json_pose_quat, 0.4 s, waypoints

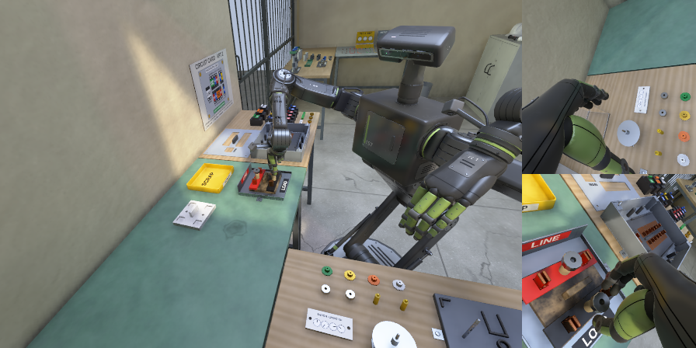R 418 -228 938, 0 2 -100, -20 -98 -2, 36, tips 15 21 124, 24 73 125, 6 72 125, -10 40 66, -21 39 59. L 337 373 1171, 0 0 -100, -100 0 0, 96, tips 15 12 123, 21 -106 124, 4 -106 125, -13 -107 122, -28 -104 102. Base. Camera 737 584 1537, -25 -78 -58, -93 36 -8
{"right": {"position": [0.418, -0.228, 0.938], "rotation": [0.009, -0.995, 0.103, 0.000], "gripper": 0.036, "thumb": [0.015, 0.021, 0.124], "index": [0.024, 0.073, 0.125], "middle": [0.006, 0.072, 0.125], "ring": [-0.010, 0.040, 0.066], "little": [-0.021, 0.039, 0.059]}, "left": {"position": [0.337, 0.373, 1.171], "rotation": [0.001, 0.707, -0.707, 0.000], "gripper": 0.096, "thumb": [0.015, 0.012, 0.123], "index": [0.021, -0.106, 0.124], "middle": [0.004, -0.106, 0.125], "ring": [-0.013, -0.107, 0.122], "little": [-0.028, -0.104, 0.102]}, "base": [0.000, 0.000, 0.000]}

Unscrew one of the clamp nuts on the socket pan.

{"right": {"position": [0.419, -0.229, 0.926], "rotation": [0.008, -0.995, 0.103, 0.001], "ring": [-0.009, 0.040, 0.066]}, "left": {"position": [0.337, 0.372, 1.171], "rotation": [0.000, 0.707, -0.707, 0.000]}}
